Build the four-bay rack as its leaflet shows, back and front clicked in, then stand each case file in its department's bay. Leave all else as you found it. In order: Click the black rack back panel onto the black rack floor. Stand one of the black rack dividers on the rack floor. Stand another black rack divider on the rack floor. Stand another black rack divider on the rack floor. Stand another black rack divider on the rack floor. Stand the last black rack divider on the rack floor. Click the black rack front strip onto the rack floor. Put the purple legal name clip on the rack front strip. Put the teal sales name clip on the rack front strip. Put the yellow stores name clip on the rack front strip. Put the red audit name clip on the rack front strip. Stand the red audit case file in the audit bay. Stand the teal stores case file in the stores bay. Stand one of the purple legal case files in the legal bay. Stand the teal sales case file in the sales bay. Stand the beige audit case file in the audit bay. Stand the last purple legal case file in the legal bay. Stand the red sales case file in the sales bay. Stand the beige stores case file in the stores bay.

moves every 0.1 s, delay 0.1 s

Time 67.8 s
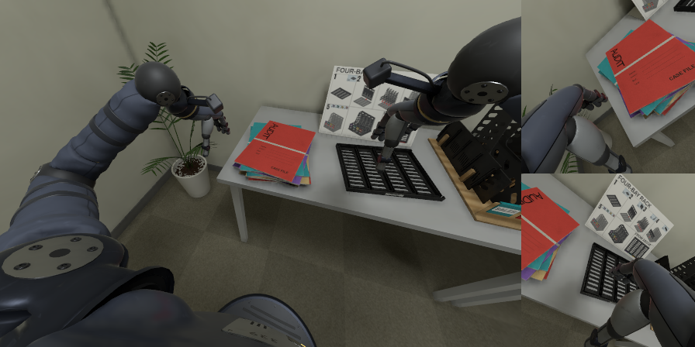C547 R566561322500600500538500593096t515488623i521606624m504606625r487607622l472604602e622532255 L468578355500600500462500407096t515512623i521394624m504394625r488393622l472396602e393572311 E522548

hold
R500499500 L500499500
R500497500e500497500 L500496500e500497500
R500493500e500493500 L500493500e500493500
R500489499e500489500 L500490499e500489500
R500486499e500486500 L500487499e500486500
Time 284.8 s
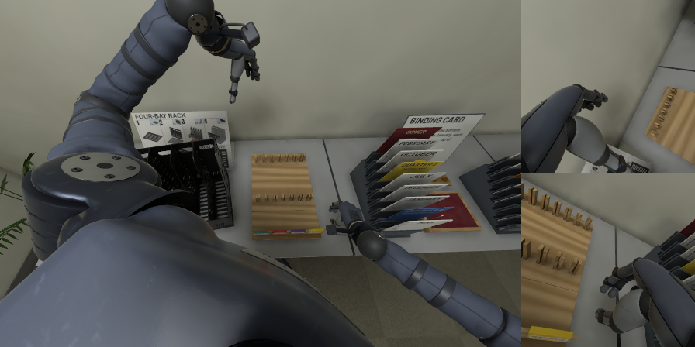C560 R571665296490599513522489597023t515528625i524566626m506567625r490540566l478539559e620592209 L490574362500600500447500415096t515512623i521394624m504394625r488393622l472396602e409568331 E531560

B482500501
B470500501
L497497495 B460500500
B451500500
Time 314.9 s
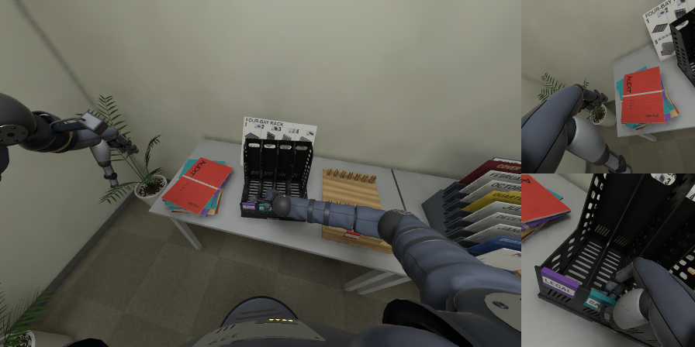C549 R507672351476597503509499600003t515536623i524554625m506554625r490542556l478542551e588604294 L414578326500600500509500400096t515512623i521394624m504394625r488393622l472396602e368572253 E494549

hold
R500500500
hold
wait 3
R500501500t500506499i499497499m500497499
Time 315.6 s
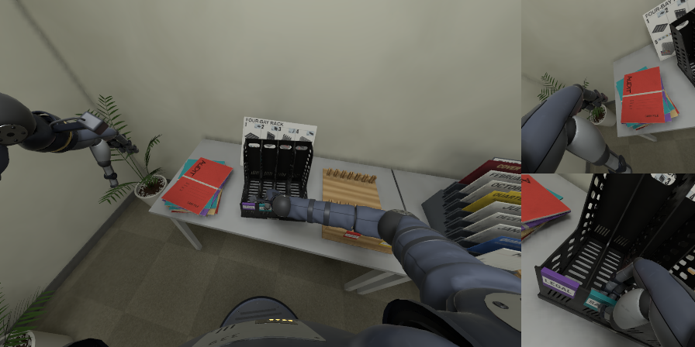C549 R507672351476597503509499600003t515536623i524554625m506554625r490542556l478542551e588604294 L414578326500600500509500400096t515512623i521394624m504394625r488393622l472396602e368572253 E494549

R500503499t500499500i500501500m500501500
R500504499t500498500i500502500m500502500
Rt500497500i500503500m500503500
Rt500496500i500504500m500504500
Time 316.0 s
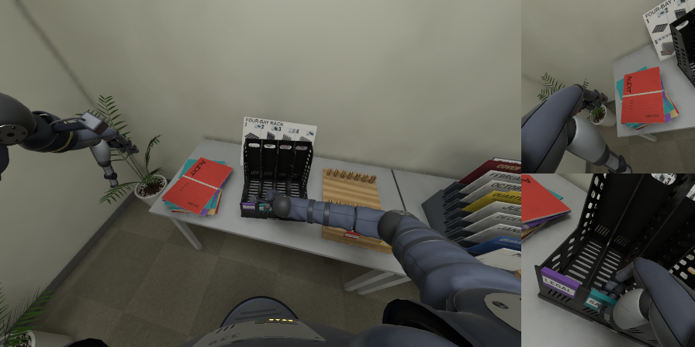C549 R507673351476597503509499600006t515534624i524556626m506556626r490542556l478542551e588604293 L414578326500600500509500400096t515512623i521394624m504394625r488393622l472396602e368572253 E494549

Rt500494500i500509500m500509500r500499502l500499502
Rt500496500r500499504
Rr500497505l501498506
Rr500499506l501499503
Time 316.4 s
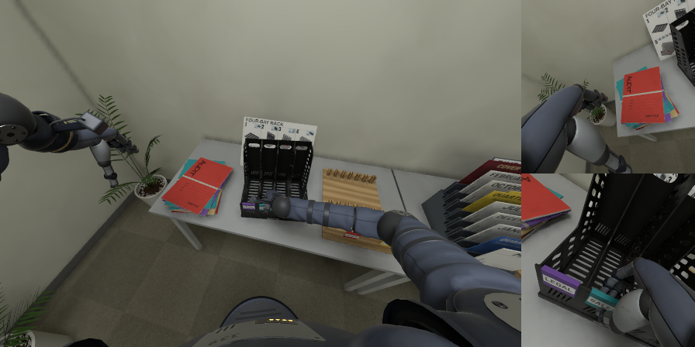C549 R507673351476597503509500600019t514529624i524563625m506563626r490541558l478541552e588604293 L414578326500600500509500400096t515512623i521394624m504394625r488393622l472396602e368572253 E494549

Rl501499505
Rr500501503l500499504
Rr500500502l500499503
Rr500500502
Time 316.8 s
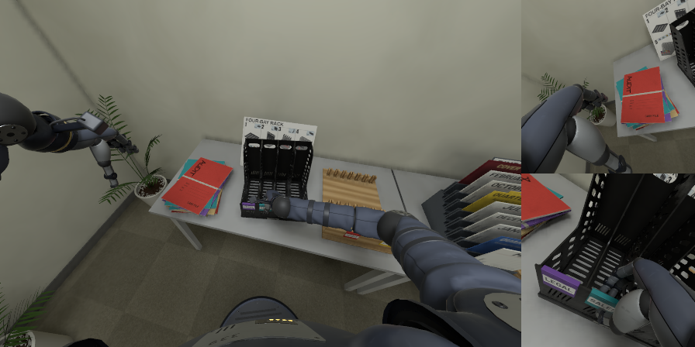C549 R507673351476597503509500600022t515528624i524565626m506565626r490540564l479540558e588604293 L414578326500600500509500400096t515512623i521394624m504394625r488393622l472396602e368572253 E494549

hold
R501493499
R501482499
R500474500l501500501
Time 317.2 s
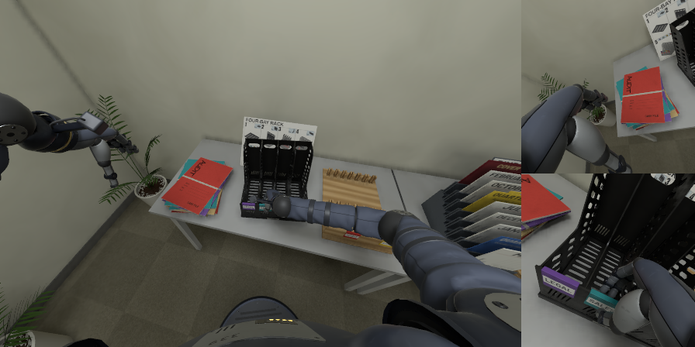C549 R507671351476597503509499600022t515528624i524565626m506565626r490540566l478539559e588604293 L414578326500600500509500400096t515512623i521394624m504394625r488393622l472396602e368572253 E494549

R500470500t500499501i500501500m500501500
R507474501500501500500
R518483502499502500500e516487501
R527491503499502500500e521487497
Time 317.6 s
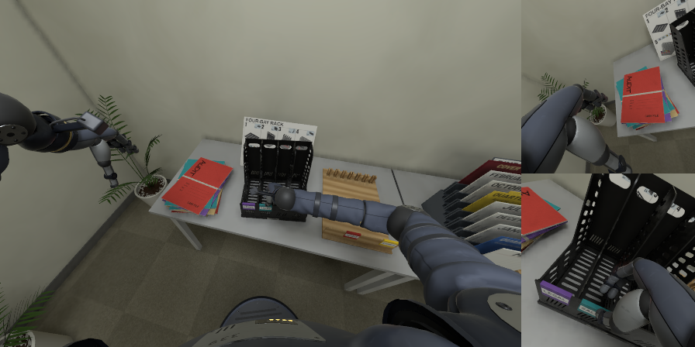C549 R509660351476597503510499599024t514527625i524566626m506566626r490540566l479539560e592600294 L414578326500600500509500400096t515512623i521394624m504394625r488393622l472396602e368572253 E494549

R533496503500502500500e523489492
R532500502500502500500e522491490
R527501502500502500500
R517500502
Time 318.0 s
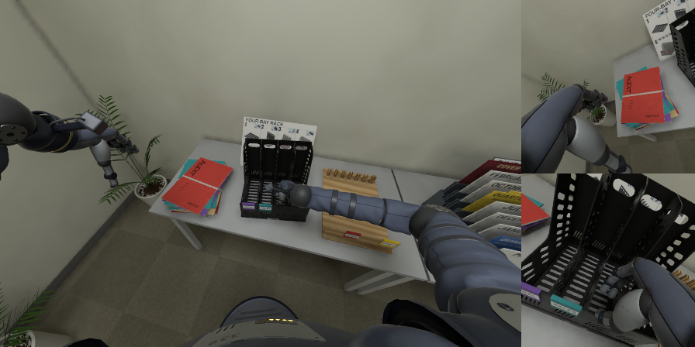C549 R522658352476597504514500599024t514527625i524566626m506566626r490540566l479539560e601595292 L414578326500600500509500400096t515512623i521394624m504394625r488393622l472396602e367572253 E494549

R507500501
hold
hold
hold
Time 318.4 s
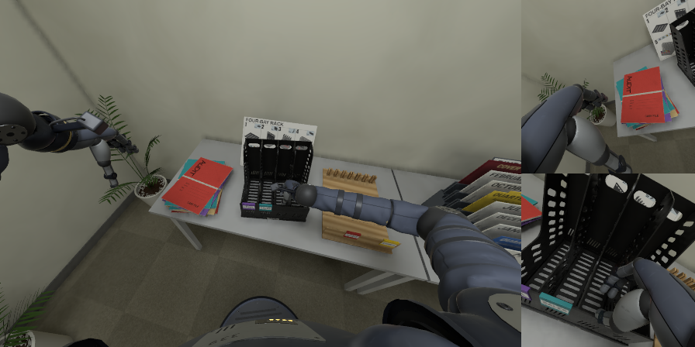C549 R526658353476597504514500599024t514527625i524566626m506566626r490540566l479539560e604594290 L414578326500600500509500400096t515512623i521394624m504394625r488393622l472396602e368572253 E494549

B500500495
B500500482
L501500500 B500500465
R502500500 B500500450
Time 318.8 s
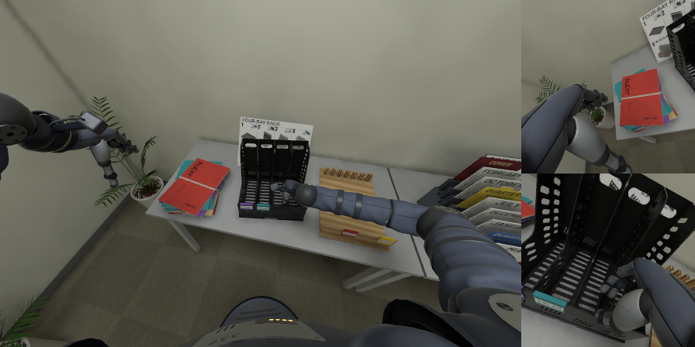C549 R526658353476597504514500599024t514527625i524566626m506566626r490540566l479539560e604594292 L414578326500600500509500400096t515512623i521394624m504394625r488393622l472396602e368572251 E494549

R503500500 L503499501 B500500440
L503499501 B500500435
R501500500 B500500435
B500500442
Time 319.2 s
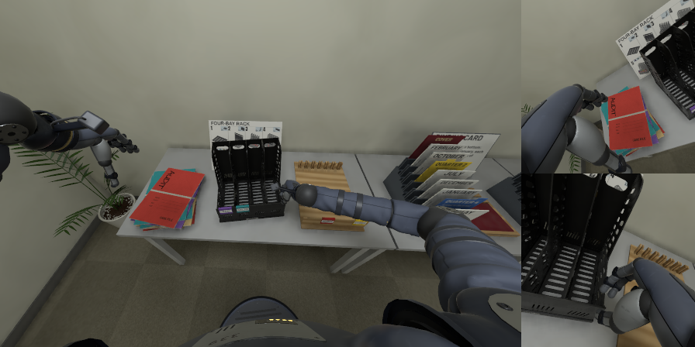C549 R526658353476597504514500599024t514527625i524566626m506566626r490540566l479539560e602593292 L414578326500600500509500400096t515512623i521394624m504394625r488393622l472396602e367572250 E494549

B500500453
B500500468
L498500499 B500500485
R497500500
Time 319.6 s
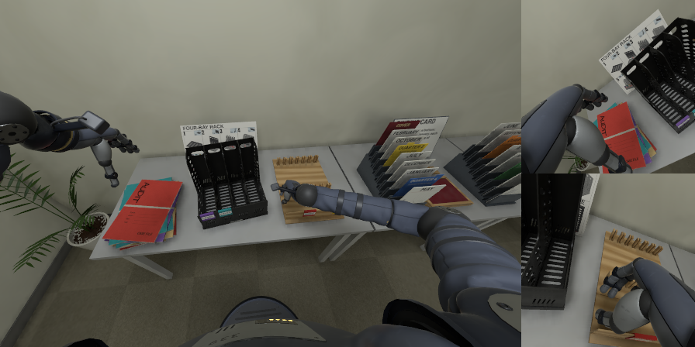C549 R526658353476597504514500599024t514527625i524566626m506566626r490540566l479539560e604593290 L414578326500600500509500400096t515512623i521394624m504394625r488393622l472396602e367572253 E494549

hold
hold
hold
L501500500
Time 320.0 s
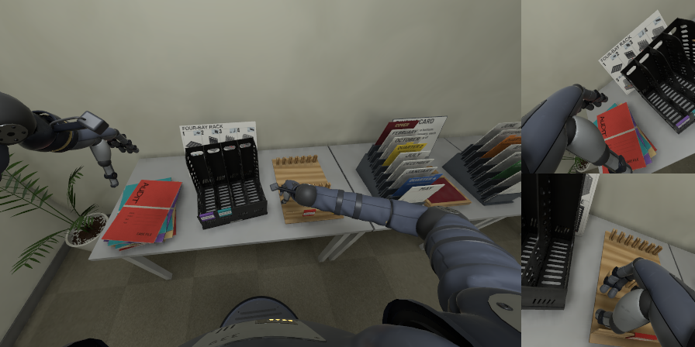C549 R526658353476597504514500599024t514527625i524566626m506566626r490540566l479539560e604594290 L414578326500600500509500400096t515512623i521394624m504394625r488393622l472396602e368572253 E494549

R501499500
hold
hold
hold
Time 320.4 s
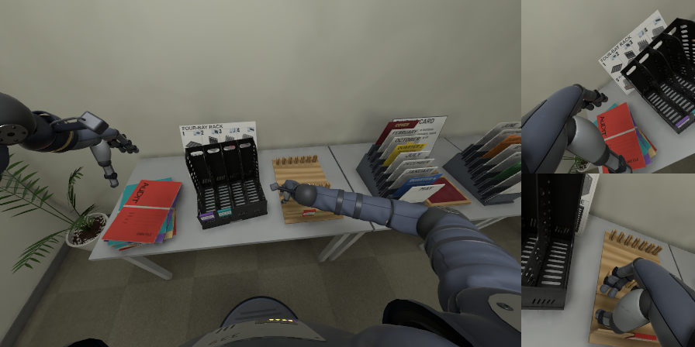C549 R525658353476597504514500599024t514527625i524566626m506566626r490540566l479539560e604594290 L414578326500600500509500400096t515512623i521394624m504394625r488393622l472396602e368572253 E494549

R513502500500499497500
R527504501499497494500
R540506501499496492500
R550507501499495490500
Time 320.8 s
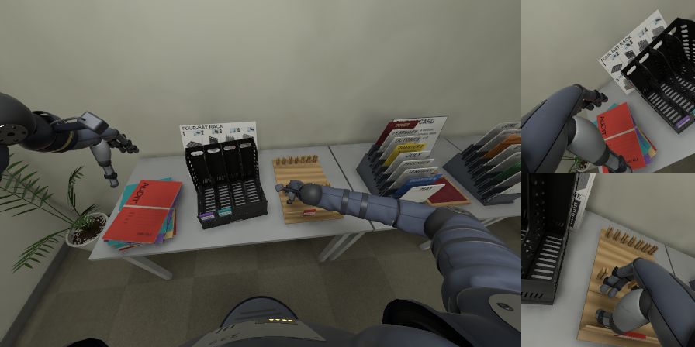C549 R533659353482598502511500599024t514527625i524566626m506566626r490540566l479539560e607592289 L414578326500600500509500400096t515512623i521394624m504394625r488393622l472396602e368572253 E494549

R555508500499494489500e523480488
R556508501499494488500e521481488
R555508501500495488500e519482488
R554508501500495489500
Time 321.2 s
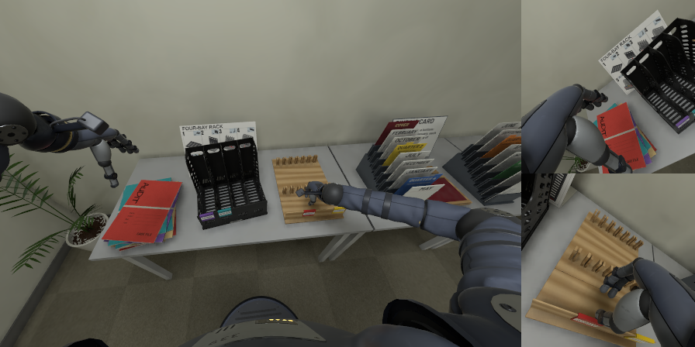C549 R558663353499600500503500600024t514527625i524566626m506566626r490540566l479539560e616584283 L414578326500600500509500400096t515512623i521394624m504394625r488393622l472396602e368572253 E494549

R555508501500495489500
R556509500500494488500
R553510500500495488500
R546510500500496490500
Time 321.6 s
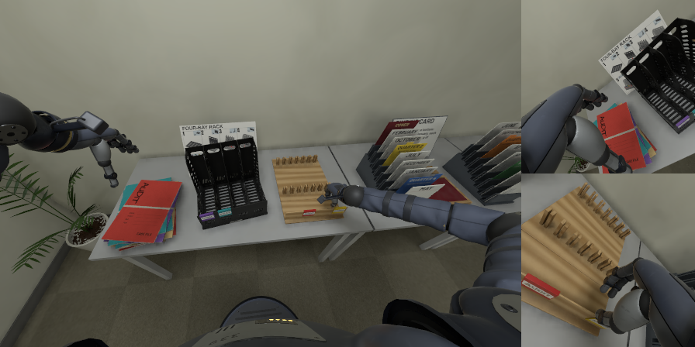C549 R583666353516599501494500600024t514527625i524566626m506566626r490540566l479539560e623578277 L414578326500600500509500400096t515512623i521394624m504394625r488393622l472396602e368572253 E494549

R531514500500497494500
R516518500500498497500
R505513500500499498500
hold
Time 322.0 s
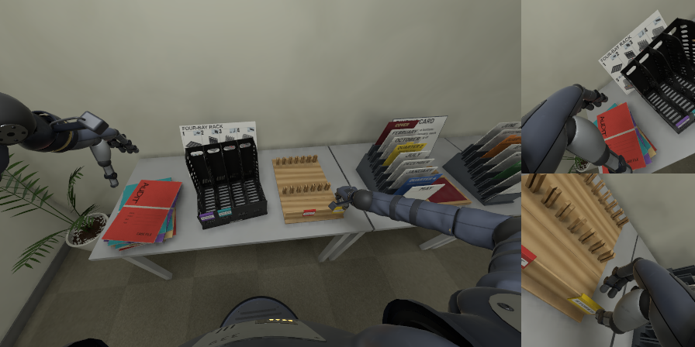C549 R595673353524597501490501600024t514527625i524566626m506566626r490540566l479539560e624578275 L414578326500600500509500400096t515512623i521394624m504394625r488393622l472396602e368572253 E494549

hold
hold
R500506500
R500512500
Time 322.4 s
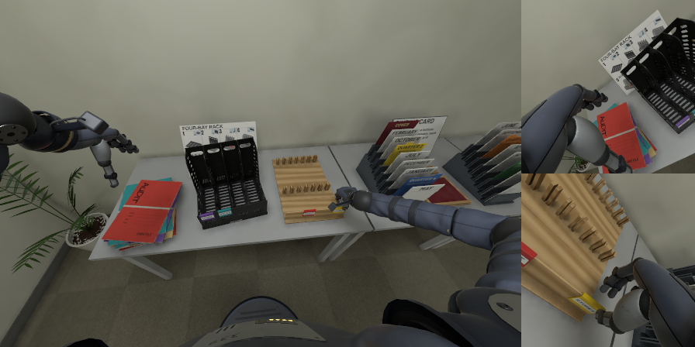C549 R595673353525597502490501600024t514527625i524566626m506566626r490540566l479539560e624579275 L414578326500600500509500400096t515512623i521394624m504394625r488393622l472396602e368572253 E494549

R500515500501500500500
R500515500
R500514500e495506504
R500512500
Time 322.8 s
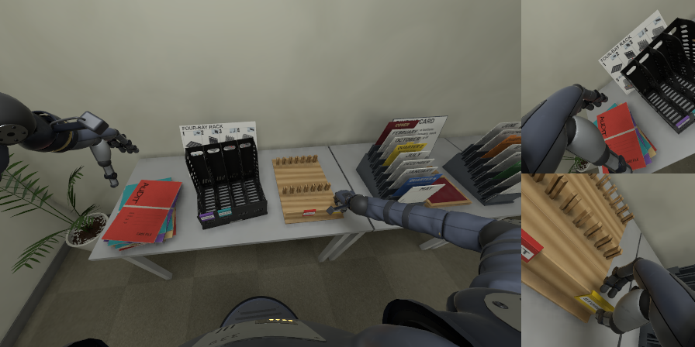C549 R595680353525597502490500600024t514527625i524566626m506566626r490540566l479539560e622582276 L414578326500600500509500400096t515512623i521394624m504394625r488393622l472396602e368572253 E494549

R501508500
hold
hold
Rt501506500i500495500m500495500
Rt501507500m500494500
